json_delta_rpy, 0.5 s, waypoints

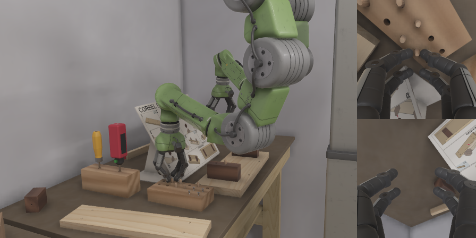R 421 -484 160, 11 -9 -99, 64 77 0, 58, tips 18 -37 147, 18 37 147, -18 37 147, -18 -37 146. L 395 43 57, 7 -7 -99, 72 70 0, 9, tips 18 12 146, 18 -13 147, -18 -13 147, -18 13 147. Base. Camera -112 932 420, 46 -87 -17, -89 -46 -4

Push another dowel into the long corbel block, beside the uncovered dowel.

{"right": {"position": {"x": 0.1, "y": 0.1, "z": 0.0}, "thumb": {"thumb_x": -0.1, "thumb_y": 0.7, "thumb_z": 0.1}, "index": {"index_x": 0.0, "index_y": -0.4, "index_z": -0.2}, "middle": {"middle_x": 0.0, "middle_y": 0.5, "middle_z": -0.3}, "ring": {"ring_x": 0.0, "ring_y": 0.5, "ring_z": 0.3}}, "left": {"position": {"x": 0.3, "y": 0.2, "z": -0.7}, "rotation": {"roll": 0.0, "pitch": -0.1, "yaw": 0.0}, "grip": 0.00, "thumb": {"thumb_x": 0.0, "thumb_y": -4.1, "thumb_z": 0.2}, "index": {"index_x": 0.0, "index_y": 3.8, "index_z": -0.3}, "middle": {"middle_x": 0.0, "middle_y": 7.4, "middle_z": 0.1}, "ring": {"ring_x": 0.0, "ring_y": -7.4, "ring_z": 0.1}}}
